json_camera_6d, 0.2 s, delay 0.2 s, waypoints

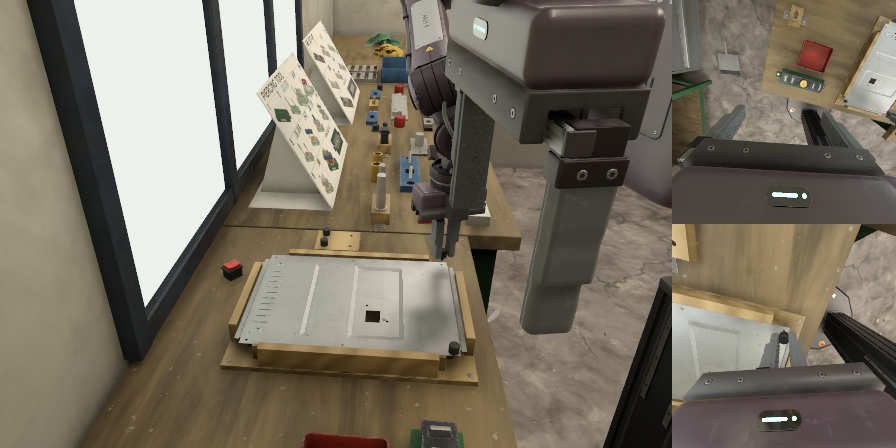R 184 43 897, 1 88 48, 97 -12 19, 13. L 88 7 281, 1 88 48, -7 -48 87, 110. Base. Camera 1391, -1 -88 -48
{"right": {"position": [0.184, 0.043, 0.897], "rotation": [-0.223, -0.467, 0.856, 0.975, -0.116, 0.190], "gripper": 0.013}, "left": {"position": [0.088, 0.007, 0.281], "rotation": [-0.997, 0.046, -0.058, -0.074, -0.481, 0.874], "gripper": 0.110}, "base": [0.000, 0.000, 0.000]}

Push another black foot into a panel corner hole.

{"right": {"position": [0.184, 0.053, 0.903], "rotation": [-0.230, -0.464, 0.855, 0.973, -0.120, 0.196], "gripper": 0.000}, "left": {"position": [0.088, 0.007, 0.281], "rotation": [-0.997, 0.046, -0.059, -0.074, -0.480, 0.874], "gripper": 0.110}, "base": [0.001, 0.001, 0.000]}
